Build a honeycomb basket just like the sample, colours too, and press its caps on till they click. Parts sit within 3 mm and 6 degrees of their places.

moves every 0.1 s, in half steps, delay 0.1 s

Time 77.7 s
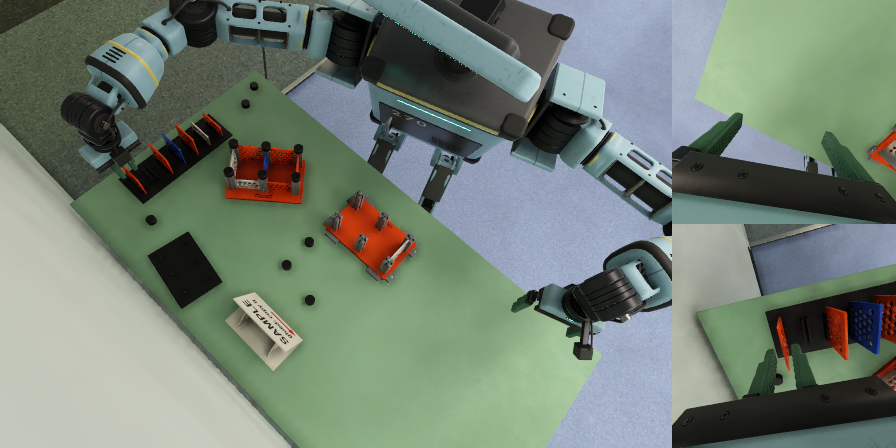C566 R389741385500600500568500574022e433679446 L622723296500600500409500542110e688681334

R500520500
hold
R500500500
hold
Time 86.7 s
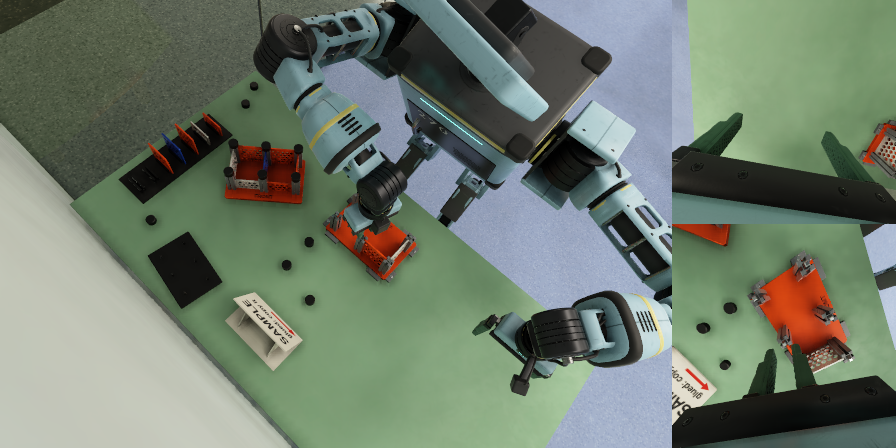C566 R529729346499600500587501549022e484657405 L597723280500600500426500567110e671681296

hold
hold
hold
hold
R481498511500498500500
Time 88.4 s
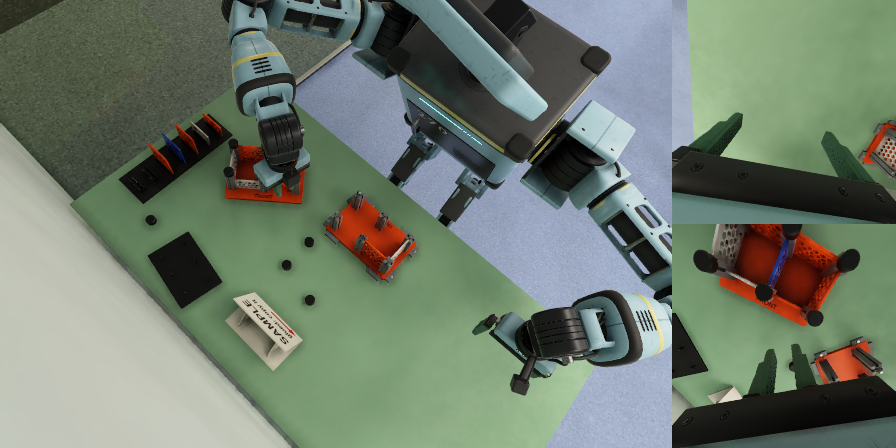C566 R477728373500600500580500560022e462664450 L597723280500600500426500567110e671681296

R407500547500492500500e494514556
R407502547502492501500
R409502548502494501500
R408502549500494500500
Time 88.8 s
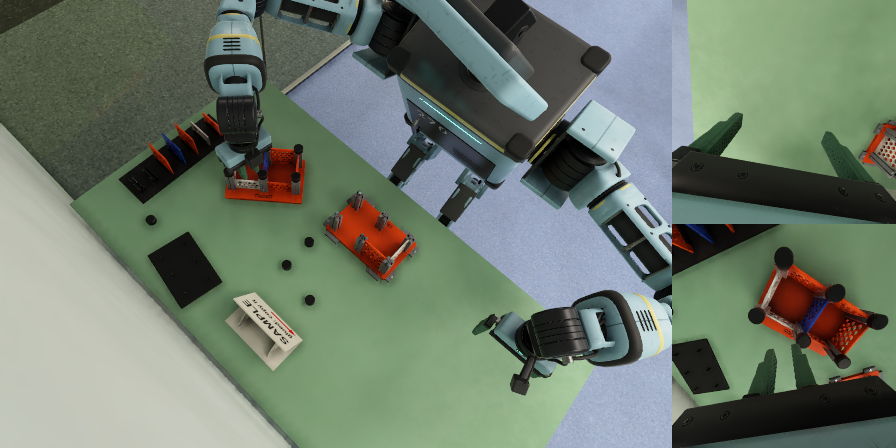C566 R460728382500600500577500564022e461667459 L597723280500600500426500567110e671681296

R408504549500494500500
R409506548502492501500e501510524
R407506547502492501500e501508517
R407508547500494500500e500510512
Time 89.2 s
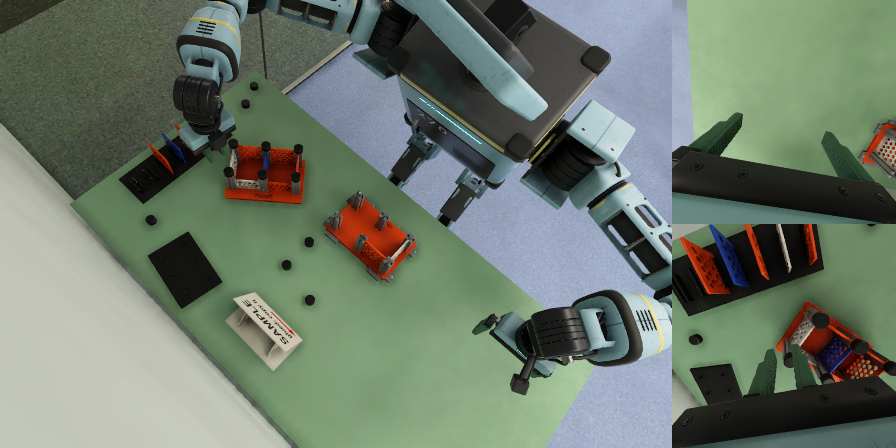C566 R439729393500600500573500568022e461670466 L597723280500600500426500567110e671681296

R409512548500494500500e498514506
R412518547499492502500e497514501
R419524543501494503500
R440526530502496501500
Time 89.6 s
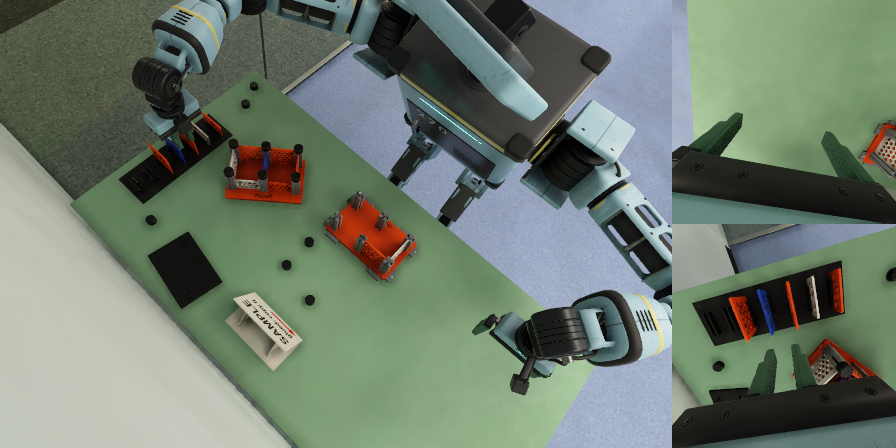C566 R417732405501600500569500572022e461674467 L597723280500600500426500567110e671681296

R463526516
R484518506
R496508502
hold
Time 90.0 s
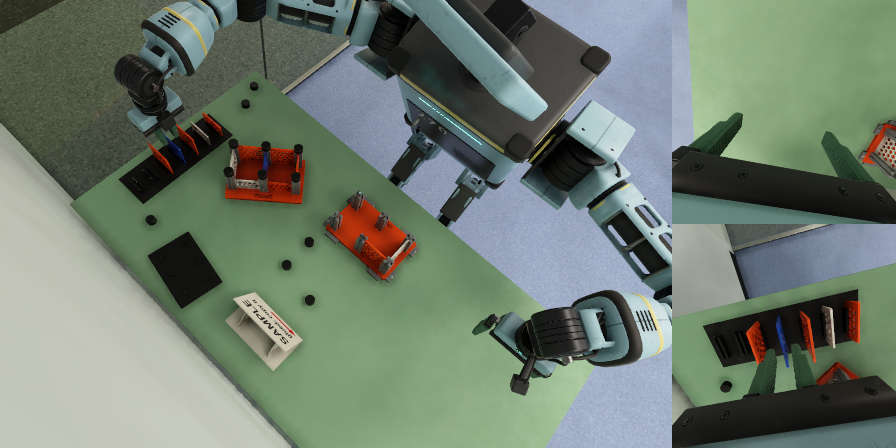C566 R410737408501600500568499573022e460676466 L597723280500600500426500567110e671681296

hold
hold
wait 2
R500516500
R500532500499500502500
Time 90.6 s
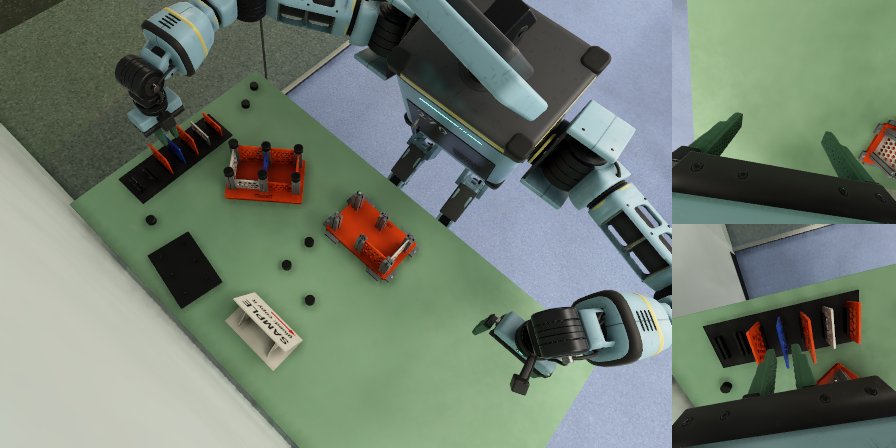C566 R410737408500600500568500573022e460676466 L597723280500600500426500567110e671681296

R498538499
R500532500
R501520498
hold
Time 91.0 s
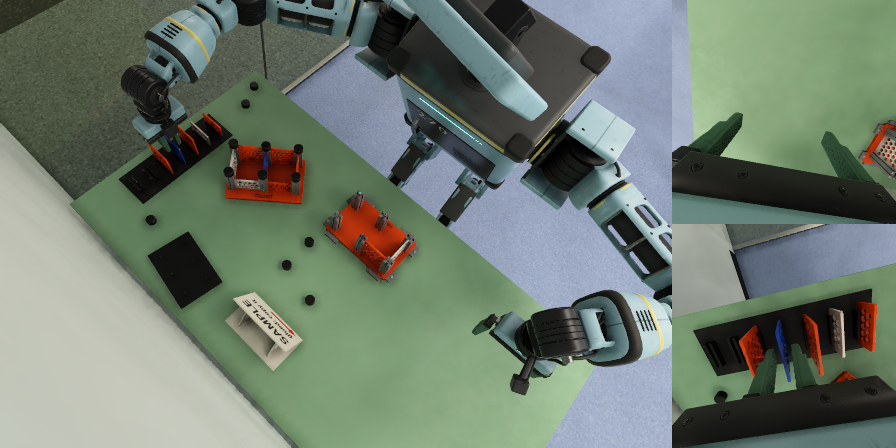C566 R410745408500600500568500573022e460679466 L597723280500600500426500567110e671681296

hold
hold
R500498500500500500478
hold
R500500500
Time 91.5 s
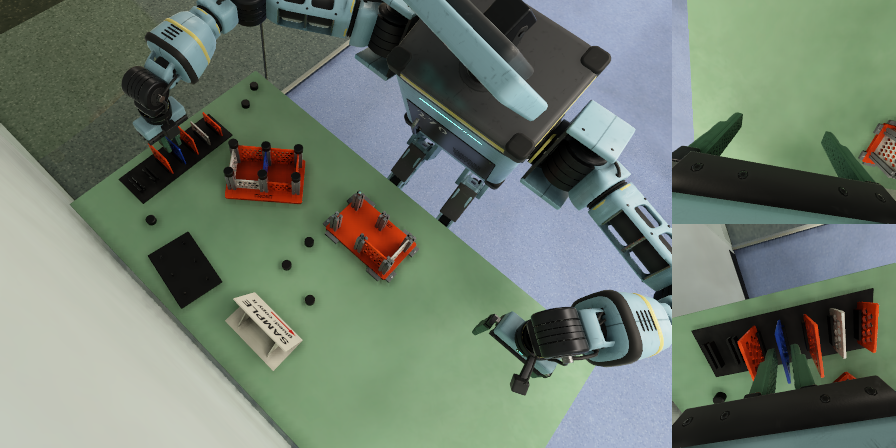C566 R410745408500600500568500573005e460679466 L597723280500600500426500567110e671681296

hold
R500490500
R500468500
R508442496500508500500
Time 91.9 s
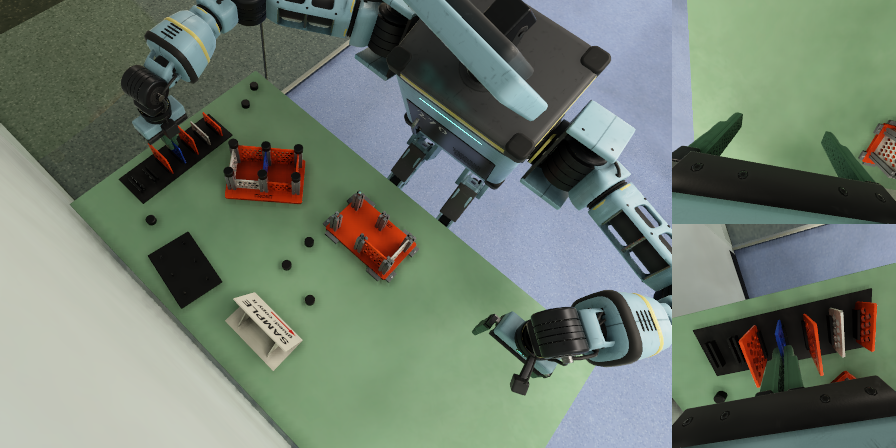C566 R410743408500600500568500573003e460679466 L597723280500600500426500567110e671681296

R524420489500520500500e506466509
R546416480500530500500e506460509
R570432470500534500500e507468512
R585452462501534498500e508476513
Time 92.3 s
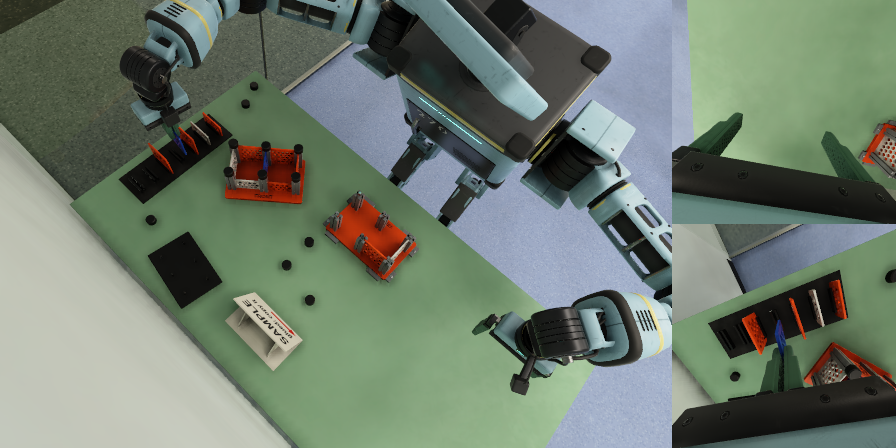C566 R420725404499600500581501558003e461671469 L597724280500600500426500567110e671681296

R591464460499534497500e505478503
R597474458499534497500
R600480458500534500500
R601484456500534500500
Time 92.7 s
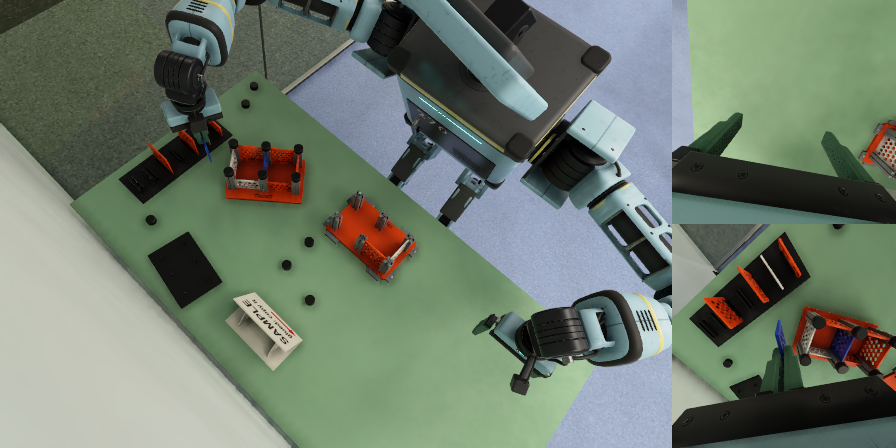C566 R438719396500600500592500538003e462667469 L597723280500600500426500567110e671681296

R599488455498534499500e502480475
R599494455499534497500e504474469
R600496458501534498500e504474464
R600496458500536500500e504478457
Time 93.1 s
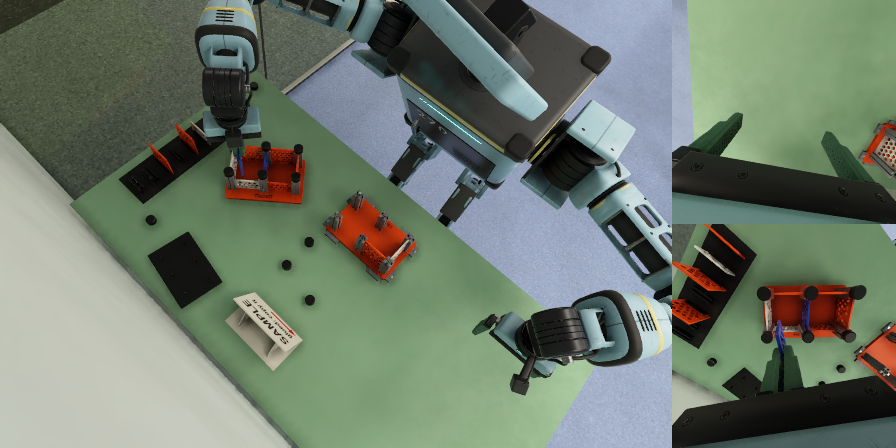C566 R460717386500600500599500513003e463663464 L597723280500600500426500567110e671681296

R601498456498536499500e506476454
R601500456498534499500e510472444
R599500455498534499500e515470438
R598500457498534499500e518472433
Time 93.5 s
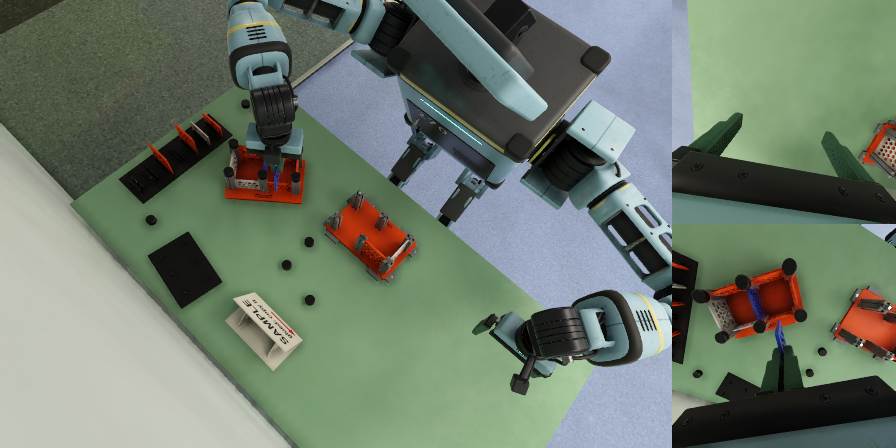C566 R485717376500600499599500484003e465655450 L597723280500600500426500567110e671681296

R600502458500534500500e523470429
R600502458501534498500e528470425
R598504457499534497500e533474424
R599504455498536499500e541472424
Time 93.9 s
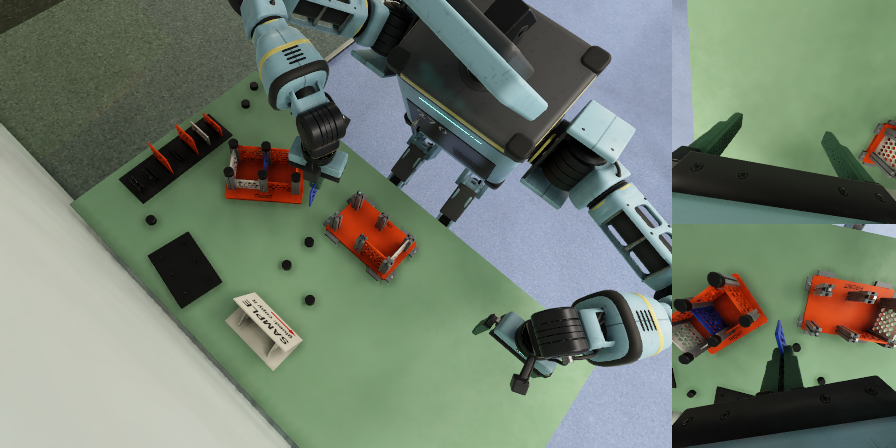C566 R504717367500600500592500462003e470650438 L597723280500600500426500567110e671681296

R600506458500536500500
R600506458500534500500
R597512458498534499500
R582516463498526499500
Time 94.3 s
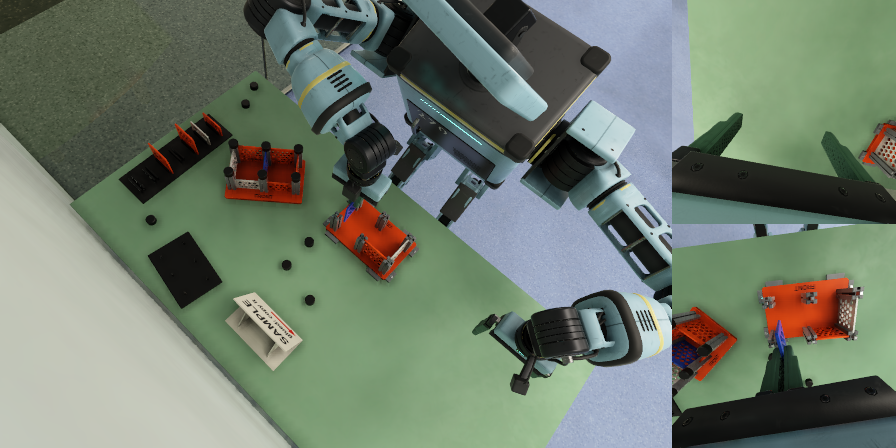C566 R528719357499600499577500436003e483644416 L597723280500600500426500567110e671681296

R560520475500512500500
R533516486498504499500
R511508495
hold
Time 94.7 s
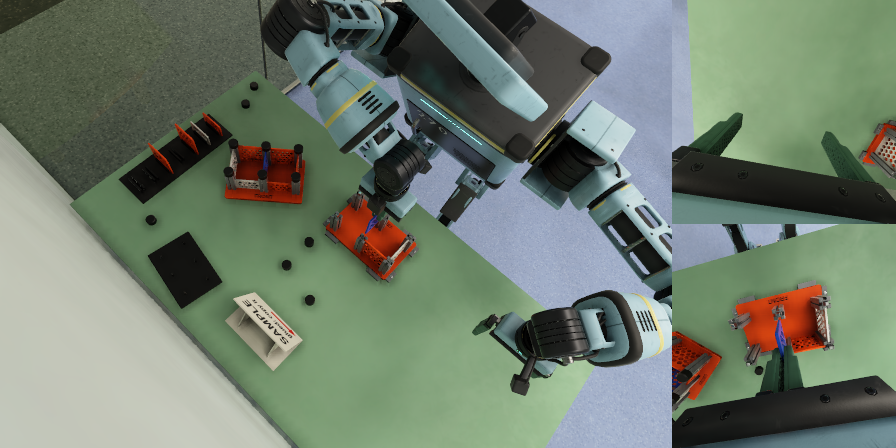C566 R537723353500600499573500432003e489644409 L597723280500600500426500567110e671681296

R500502500
hold
hold
hold
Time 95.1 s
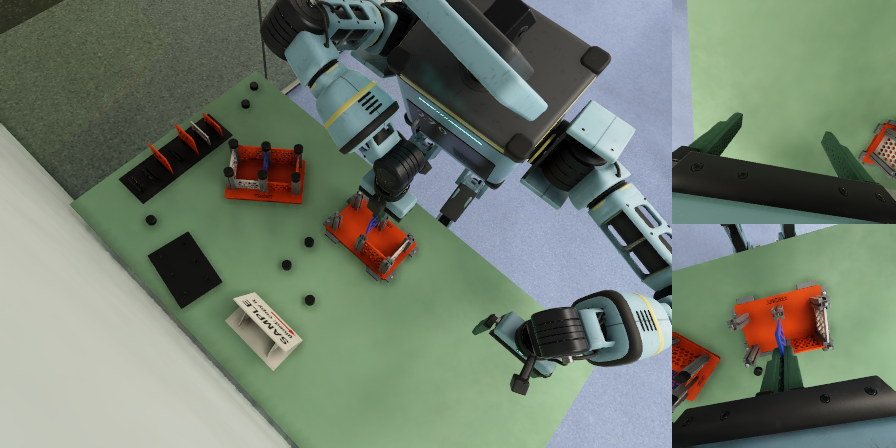C566 R537723353500600499573499432003e489645408 L597723280500600500426500567110e671681296

hold
R499512502502500501500
R499522502
R499522502e503506492
R500520500e503502495
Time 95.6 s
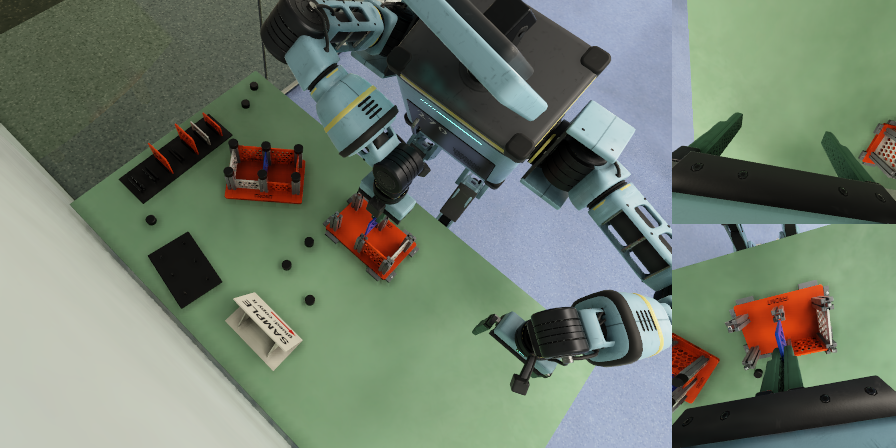C566 R537726353499600500573500432003e489646407 L597723280500600500426500567110e671681296

R500528500e505508489
R500540500
R500554500
R500562500
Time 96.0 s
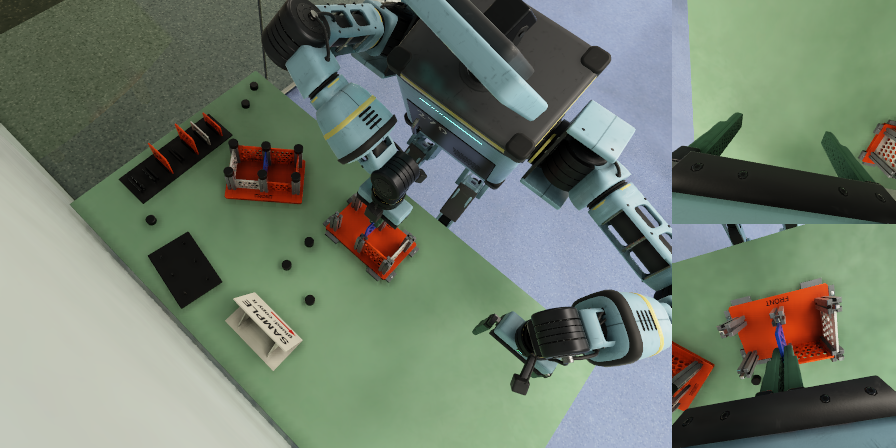C566 R537735353499600500573500432003e489649404 L597723280500600500426500567110e671681296

R502554501
R502542501
R501524503
R501508503501500498500
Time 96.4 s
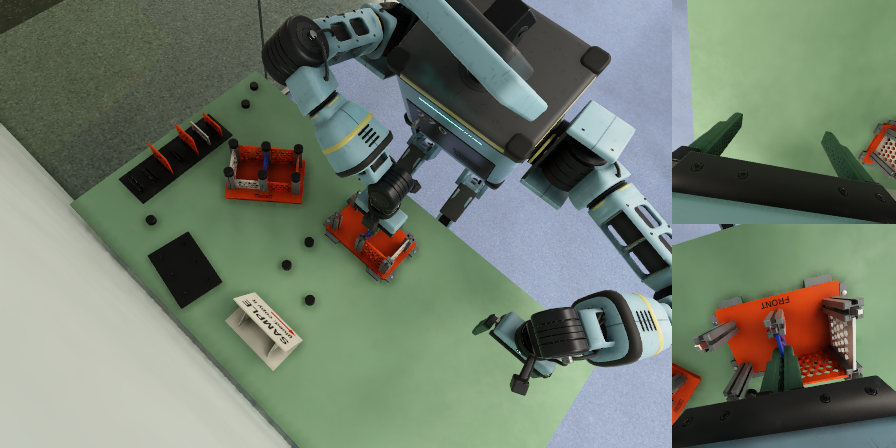C566 R537744353499600499573500432003e489654401 L597723280500600500426500567110e671681296

hold
hold
R502504501502500501519
hold
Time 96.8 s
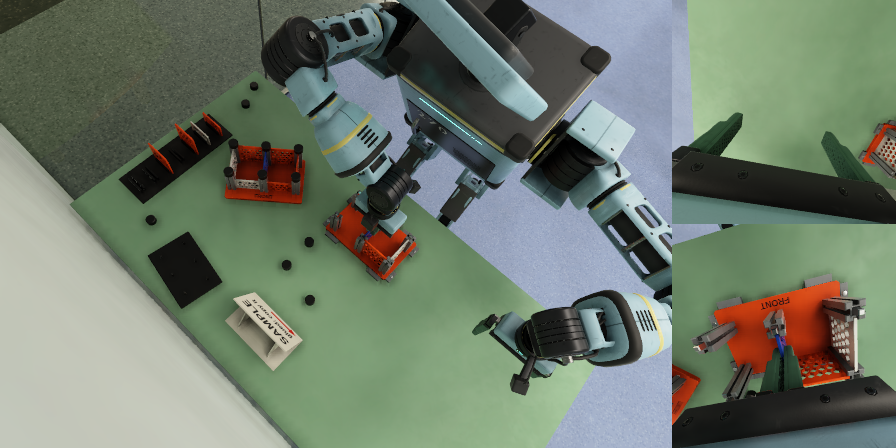C566 R537744353499600500573500432011e489654401 L597723280500600500426500567110e671681296

R500502500500500500500
hold
R497494501
R497476501500498500500
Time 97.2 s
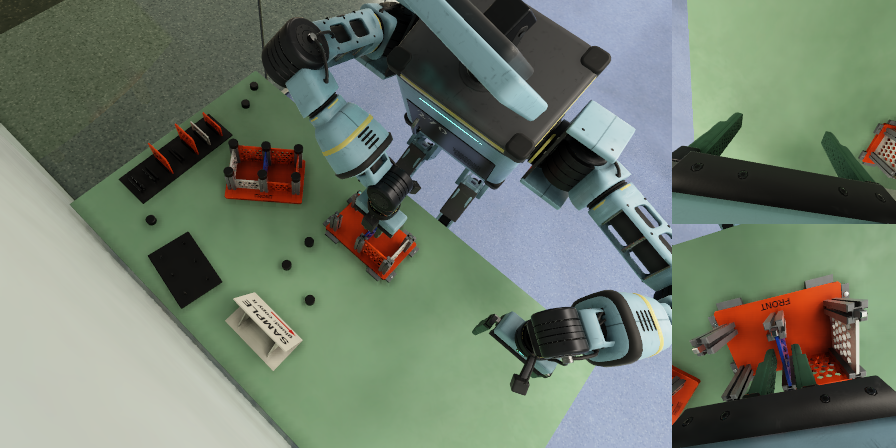C566 R537744353499600500573500432022e489654401 L597723280500600500426500567110e671681296

R493456503500492500500
R465446517500480500500
R435448534500470500500
R414462544500466500500e445488584
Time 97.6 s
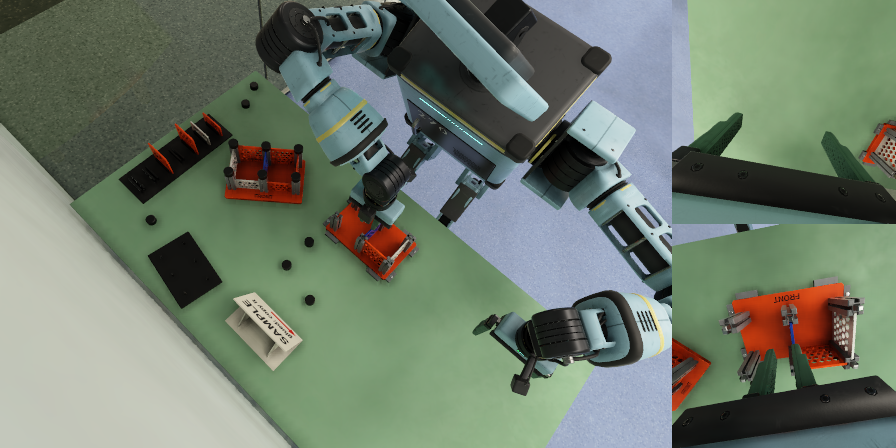C566 R529734357499600500582500443022e483650411 L597723280500600500426500567110e671681296

R406478548500464500500
R405488550500464500500
R404496552500464500500
R401500552502462501500
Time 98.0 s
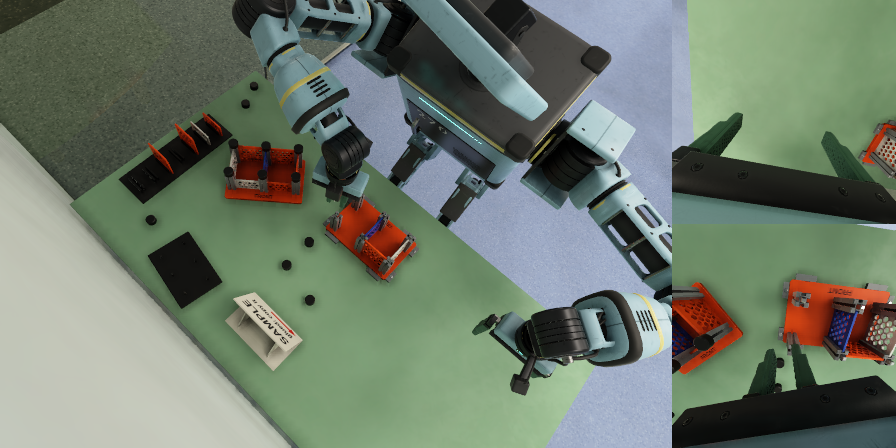C566 R508730368500600499594500467022e470653431 L597723280500600500426500567110e671681296

R401500552502462501500e468522589
R404500552500464500500e476520587
R403498549500464500500
R402500551502464501500
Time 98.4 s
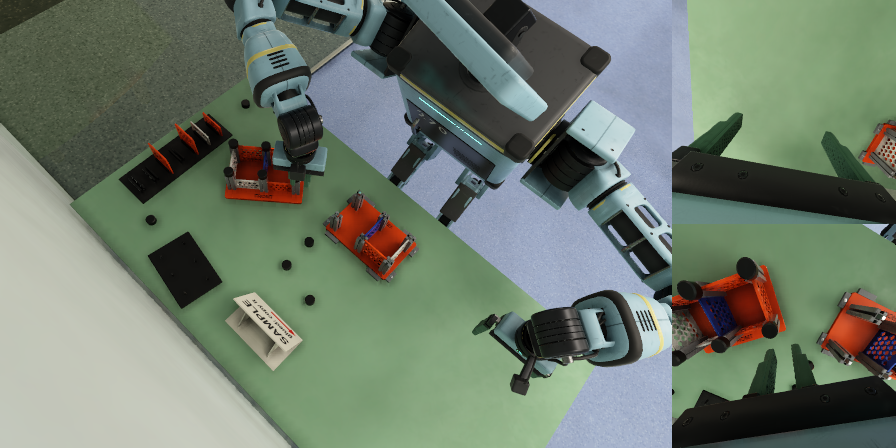C566 R487730379500600499600500495022e464658451 L597723280500600500426500567110e671681296

R402502550502464501500
R402500550500462500500
R402500550500462500500e500522562
R402500550502464501500
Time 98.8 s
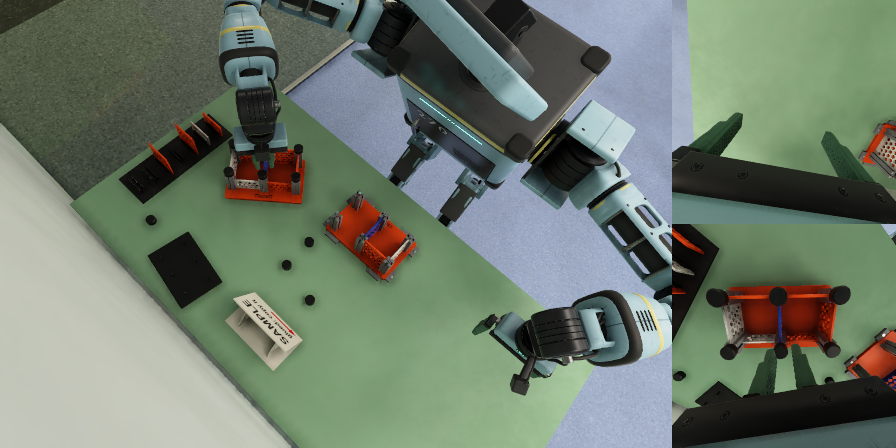C566 R465730391501600500597500523022e463665467 L597723280500600500426500567110e671681296

R403498549502464501500
R402500551502462501500e500534543
R401502552500462500500
R404504552500464500500
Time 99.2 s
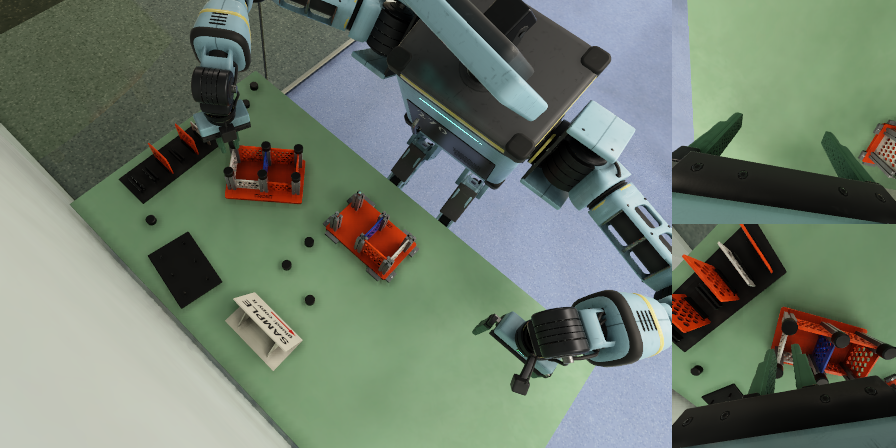C566 R443730402501600500587500549022e463671476 L597723280500600500426500567110e671681296

R405506550499464502500
R405510550501462503500
R409514548502466501500
R432522534502478501500
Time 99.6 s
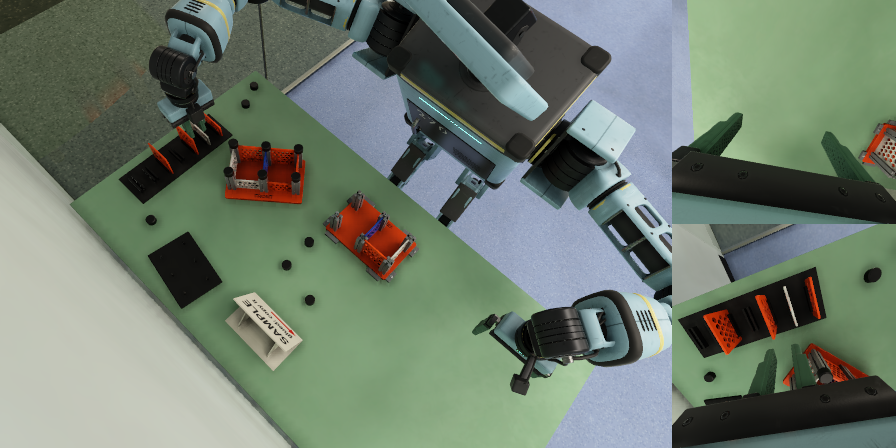C566 R422732413500600500571500570022e463675478 L597723280500600500426500567110e671681296

R458526520e499502494
R480516508
R494506501499498502500
hold
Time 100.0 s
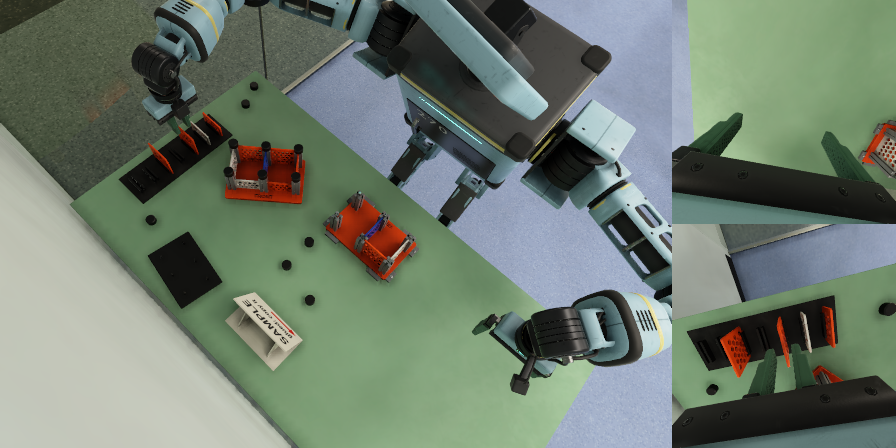C566 R417736416500600500568500573022e462675477 L597723280500600500426500567110e671681296

R500500500500500500500
hold
R501500498
hold
hold
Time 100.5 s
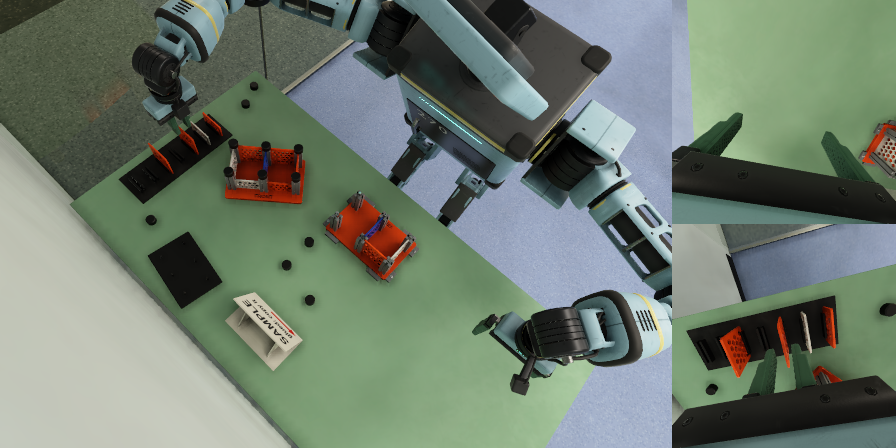C566 R417736416500600500568500573022e462675477 L597723280500600500426500567110e671681296

hold
R500518500
R503536499
R503542499
R500534500
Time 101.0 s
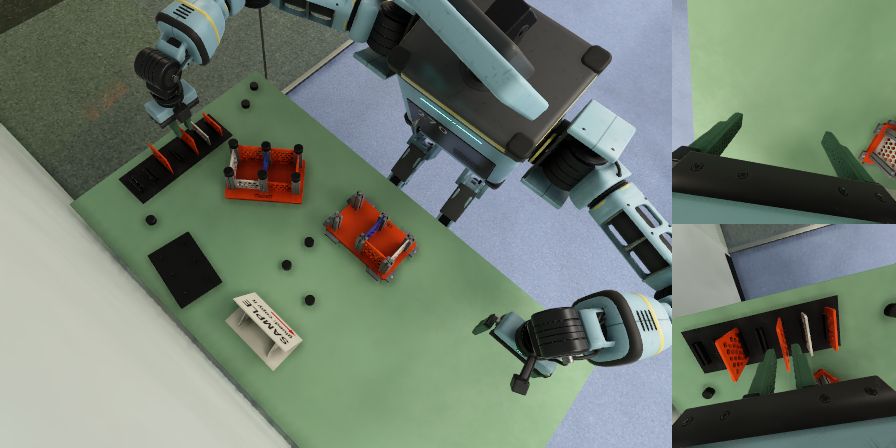C566 R417740416500600500568500573022e462677477 L597723280500600500426500567110e671681296

R500520500
R500506500
hold
hold
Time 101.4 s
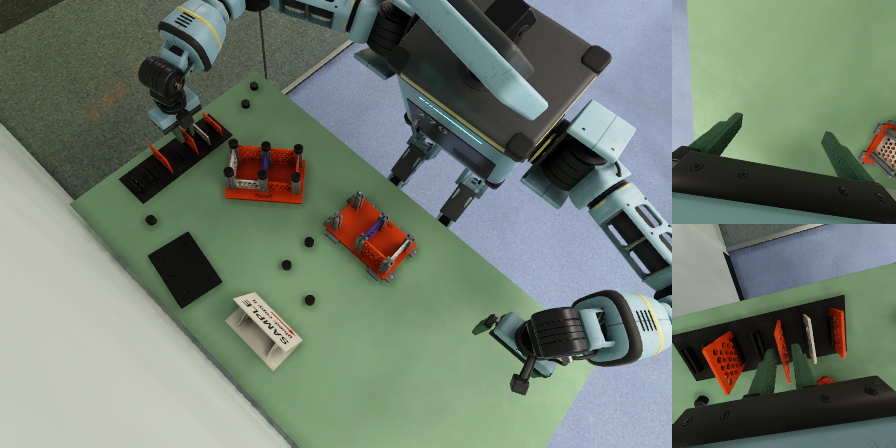C566 R417745416500600500568500573022e462678477 L597723280500600500426500567110e671681296

R500500500500500500478
hold
hold
hold
hold
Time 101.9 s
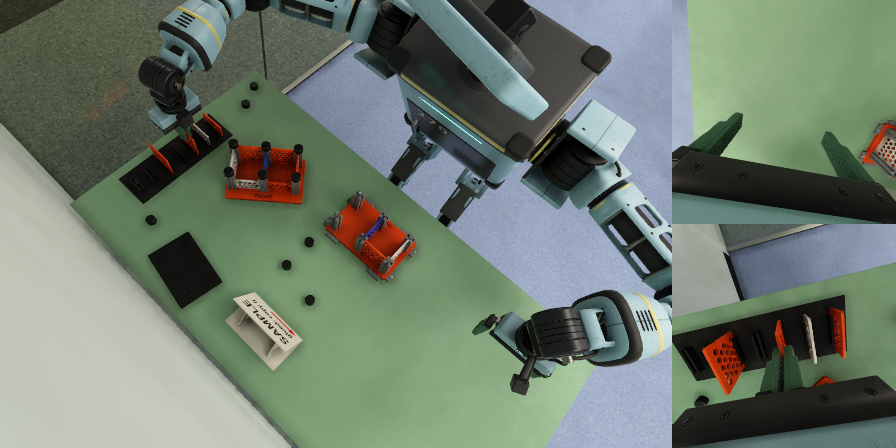C566 R417745416500600500568500573003e462678477 L597723280500600500426500567110e671681296

hold
R500488500
R500468500
R507442497500508500500
R518422490500522500500
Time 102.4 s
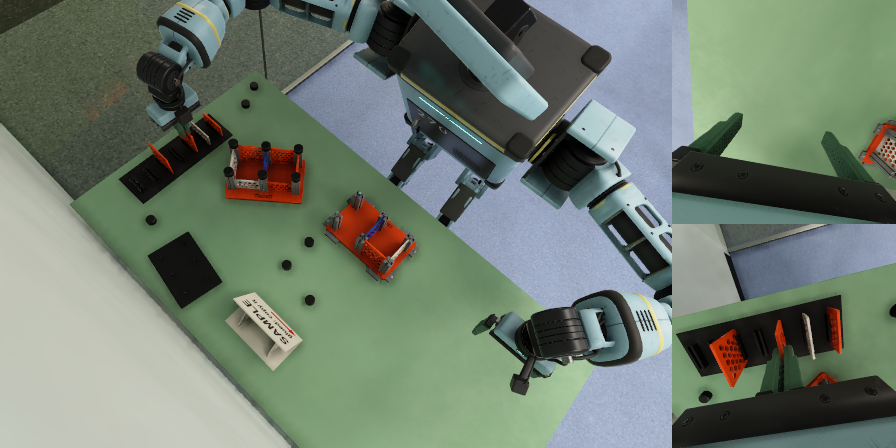C566 R417738416500600500570500572003e462676478 L597723280500600500426500567110e671681296

R537418481500532500500e507468504
R556430472500536500500
R572446466501536498500
R580462462501538498500
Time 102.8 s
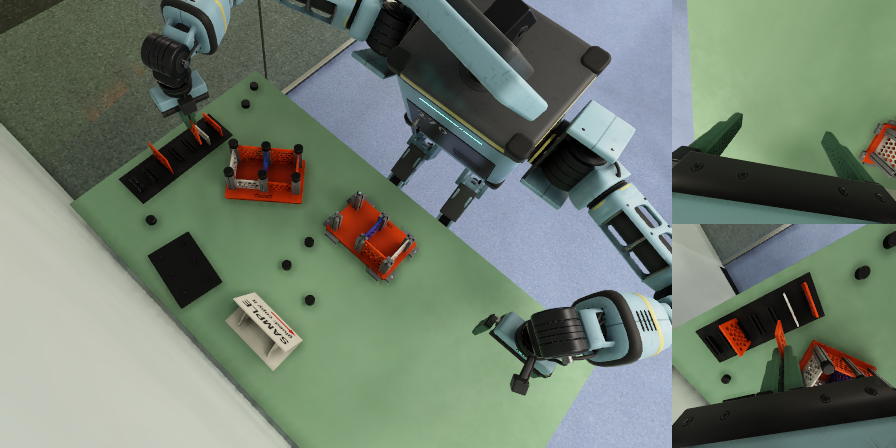C566 R429723410500600500586500551003e464671479 L597723280500600500426500567110e671681296

R585472458500538500500
R590478458500538500500e502478489
R591484460498538499500
R591490457498538499500
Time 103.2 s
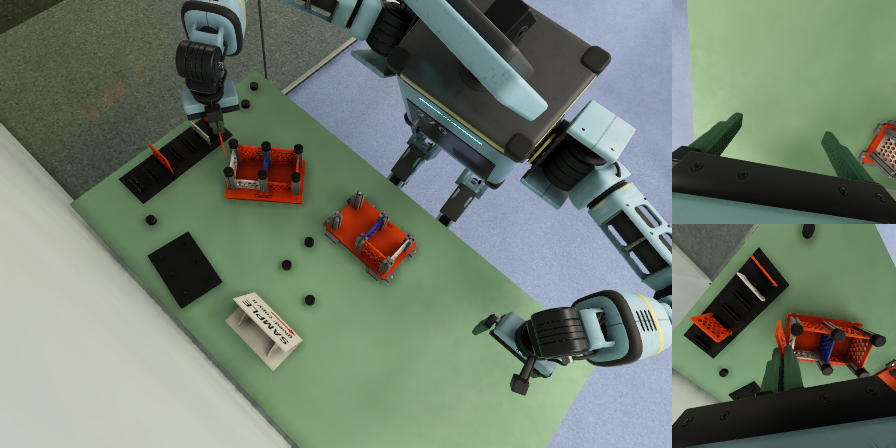C566 R449717401499600500597501525003e464666476 L597723280500600500426500567110e671681296

R591494457498538499500
R591496457498536499500e501472462
R590498458500536500500
R591498457500538500500
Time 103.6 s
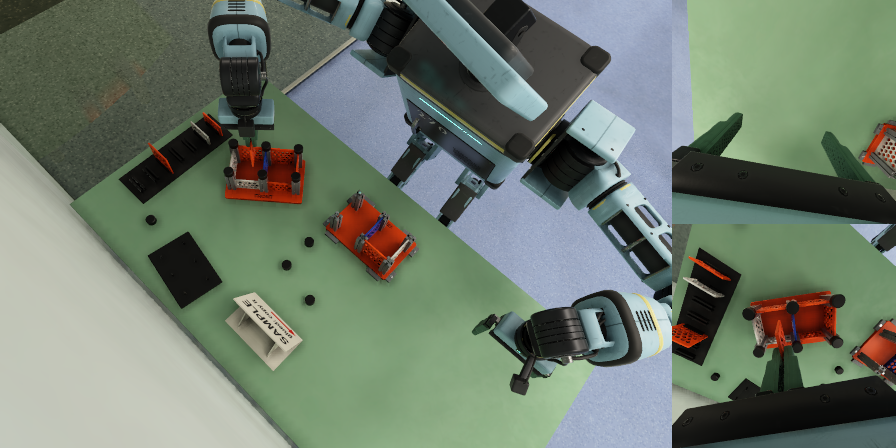C566 R466717393499600500600501500003e464663471 L597723280500600500426500567110e671681296

R591500457499538497500
R590502458499538497500e507470442
R590502458500538500500e511466436
R592502458500538500500e517462430
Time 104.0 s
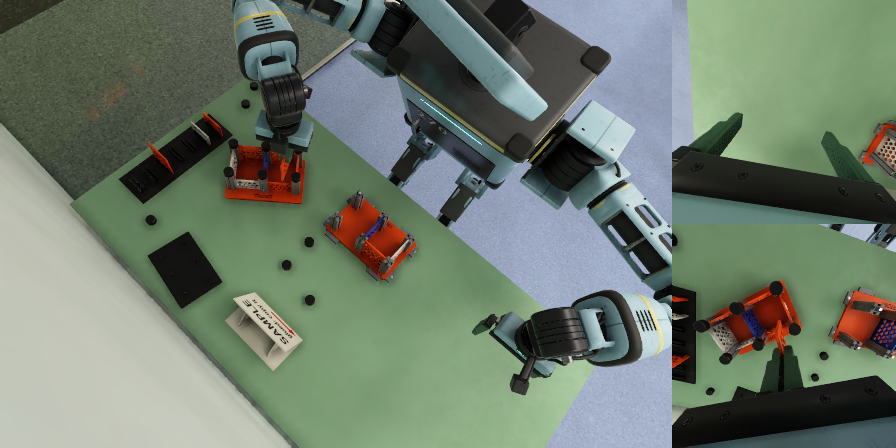C566 R489717382499600500595501468003e465654455 L597723280500600500426500567110e671681296

R592504458498538499500
R590506458498538499500
R590508458500538500500
R590512458500536500500
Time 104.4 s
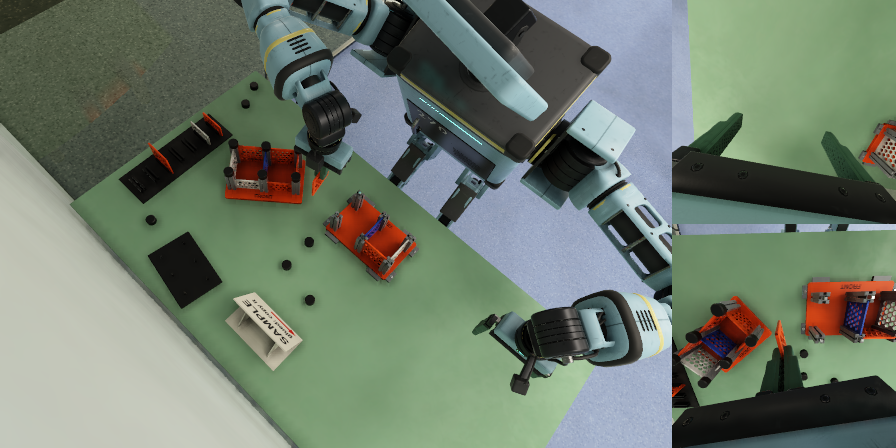C566 R506718374499600500584500445003e469649442 L597723280500600500426500567110e671681296

R576516464500528500500e537476429
R555520474498516499500
R532516485
R511510495
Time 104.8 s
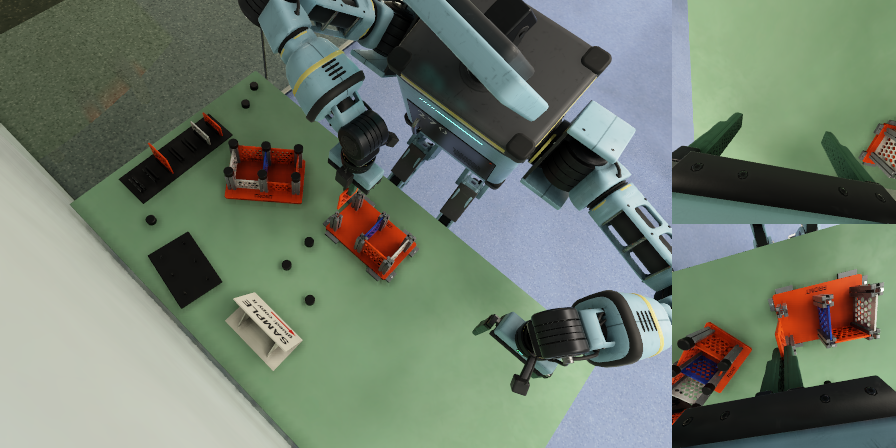C566 R522722367499600500573500432003e477645425 L597723280500600500426500567110e671681296

hold
hold
R500500500
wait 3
R500514500
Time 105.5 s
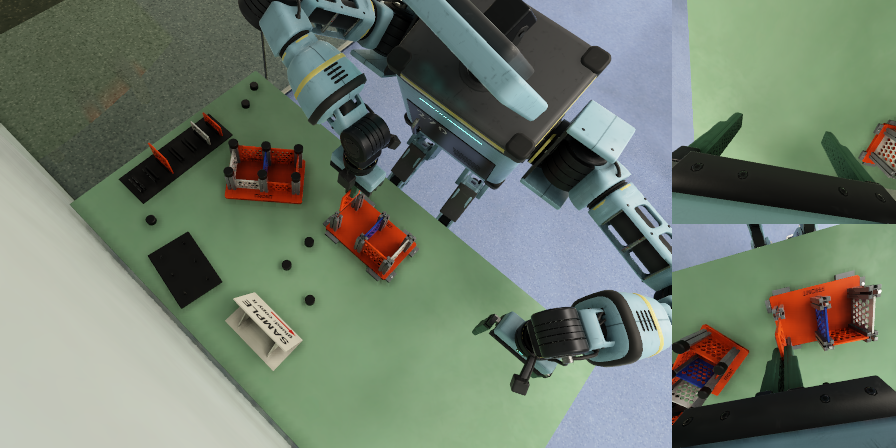C566 R522722367499600499573500432003e477645425 L597723280500600500426500567110e671681296

R501526503
R501526503
R500520500
R500528500
